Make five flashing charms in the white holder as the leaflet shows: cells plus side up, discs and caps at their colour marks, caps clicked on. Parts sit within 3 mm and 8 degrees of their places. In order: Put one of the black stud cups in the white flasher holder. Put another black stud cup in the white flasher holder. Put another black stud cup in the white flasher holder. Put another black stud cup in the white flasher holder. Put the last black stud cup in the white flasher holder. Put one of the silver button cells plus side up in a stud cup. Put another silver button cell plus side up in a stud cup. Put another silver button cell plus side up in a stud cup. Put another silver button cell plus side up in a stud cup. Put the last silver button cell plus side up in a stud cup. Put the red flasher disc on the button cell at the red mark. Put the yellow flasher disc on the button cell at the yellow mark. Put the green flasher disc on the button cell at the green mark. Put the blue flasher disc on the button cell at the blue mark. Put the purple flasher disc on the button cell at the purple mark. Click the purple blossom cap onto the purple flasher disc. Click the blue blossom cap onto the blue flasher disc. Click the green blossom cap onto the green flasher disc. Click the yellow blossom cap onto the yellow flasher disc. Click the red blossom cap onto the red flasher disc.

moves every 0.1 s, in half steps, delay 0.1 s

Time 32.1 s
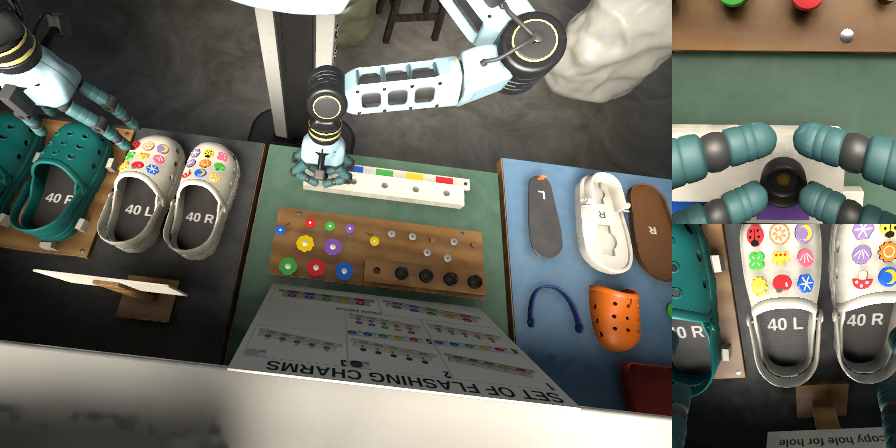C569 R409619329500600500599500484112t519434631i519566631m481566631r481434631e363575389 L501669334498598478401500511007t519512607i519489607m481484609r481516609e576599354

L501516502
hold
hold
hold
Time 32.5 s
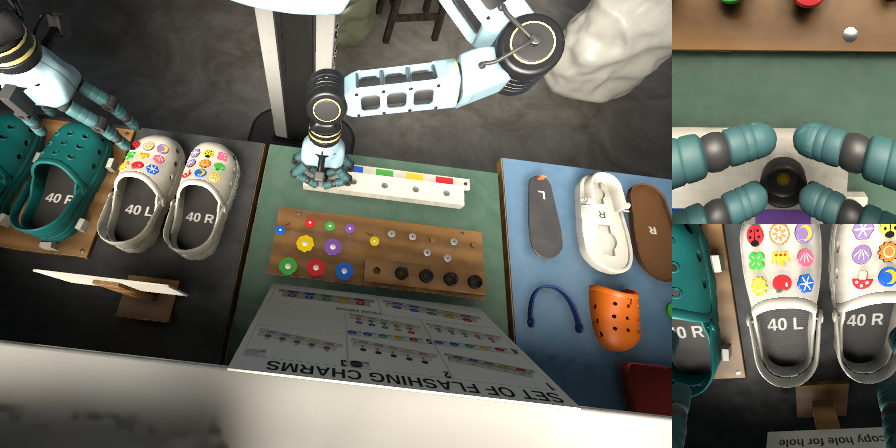C569 R409619329500600500599500484112t519434631i519566631m481566631r481434631e363575389 L501671334498598478401501511007t519512607i519489607m481484609r481516609e576599354

hold
Lt500501500i500499500m500503498r500497498
L499498503t500505501i500495501m500499499r500501499
Lt500509502i500491502m500495500r500505500
L499496503t500509502i500490502m500494501r500507501
L501498502t500506501m500495501r500506501
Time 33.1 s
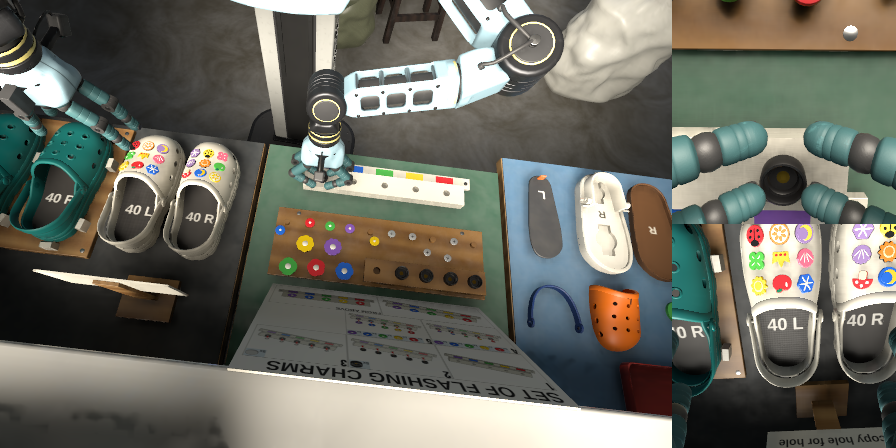C569 R409619329500600500599500484112t519434631i519566631m481566631r481434631e363575389 L500671334498598478401500511015t519516608i519485608m481483608r481517608e575599354

hold
Lr500501500
Lm500499500
hold
L501492502e501488497
L501478502
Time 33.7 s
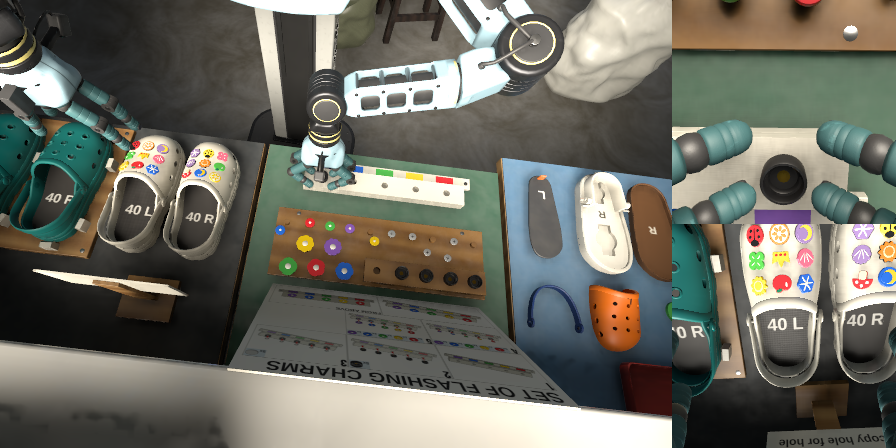C569 R409619329500600500599500484112t519434631i519566631m481566631r481434631e363575389 L501671334498598478401500511028t519522609i519478609m481478609r481522609e576599354

L516472484
L537476452497500499500
L560486425496500500500
L571494409494500501500
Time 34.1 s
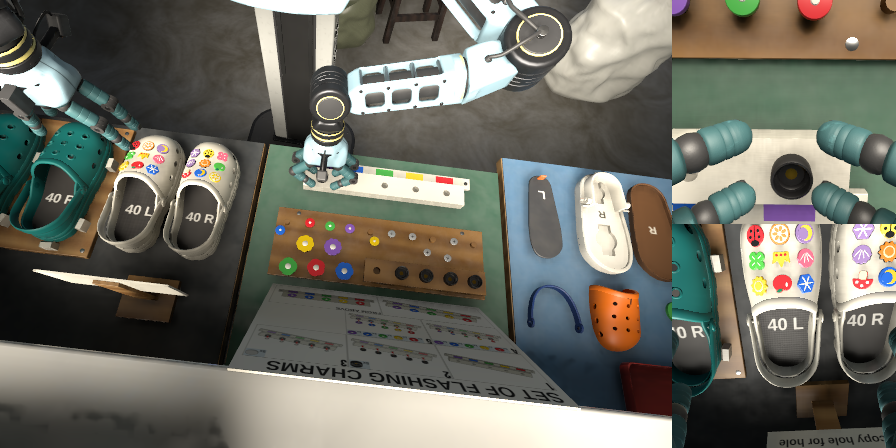C569 R409619329500600500599500484112t519434631i519566631m481566631r481434631e363575389 L502668333498598478401500511028t519522609i519478609m481478609r481522609e577596355

L575498404492500502500
L575498404491500501500
L575496404491500501500
L574496405493500500500
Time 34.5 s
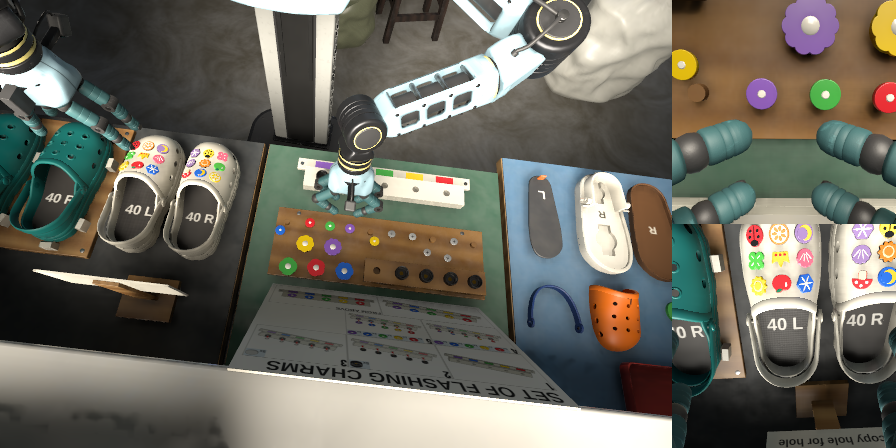C569 R410619329500600500599500484112t519434631i519566631m481566631r481434631e363575389 L513667317497597475401500511028t519522609i519478609m481478609r481522609e584595360

L575496404493500500500
L574498405493500500500
L574498405491500501500
L574498405491500501500
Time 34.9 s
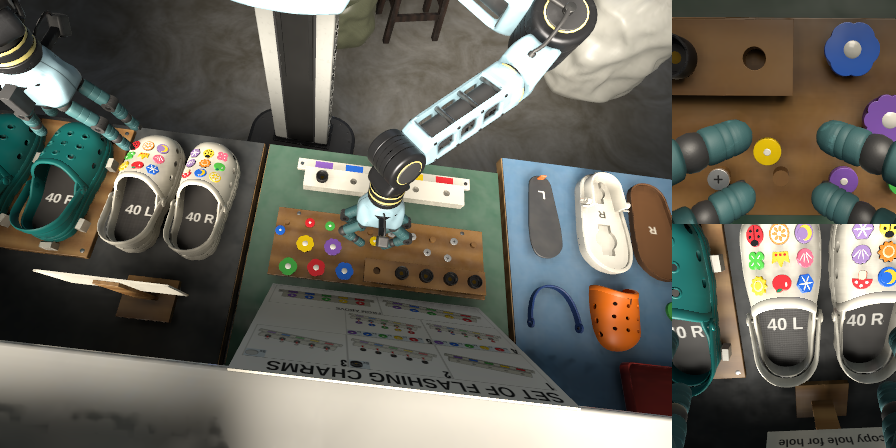C569 R409619329500600500599500484112t519434631i519566631m481566631r481434631e363575389 L528666298497596472401500511028t519522609i519478609m481478609r481522609e586594362

L566498416491500501500
L553500433
L533502457495500499500
L515502479
